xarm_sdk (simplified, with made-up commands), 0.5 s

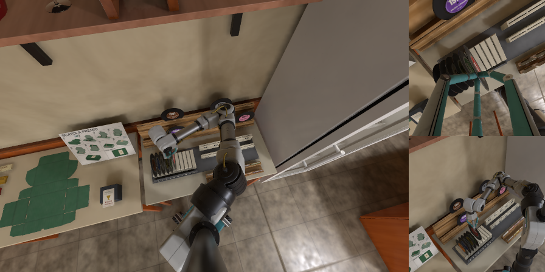R 419 -178 247, -2 -3 -100, -100 9 2, 0, tips 0 -3 199, 6 5 199, -4 3 199. Base. Head -49 64. Camera 16 -55 1270, 28 -32 -90, -75 -66 0
arm.set_servo_cartesian([419.3, -178.5, 247.3, 178.9, -1.8, -95.2])
arm.set_gripper_position(0)
arm.move_thumb(0.0, -2.9, 198.8)
arm.move_index(6.3, 4.7, 199.1)
arm.move_middle(-4.1, 3.3, 198.9)
base.move(0.0, 0.0, 0.0)
head.move(-48.7, 64.2)

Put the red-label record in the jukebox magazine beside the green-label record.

arm.set_servo_cartesian([419.3, -177.9, 240.9, 179.0, -1.7, -95.2])
arm.set_gripper_position(123)
arm.move_thumb(0.0, 16.7, 190.4)
arm.move_index(-16.4, -9.7, 187.8)
arm.move_middle(18.2, -10.8, 187.4)
base.move(0.1, 0.1, 0.0)
head.move(-48.6, 64.2)
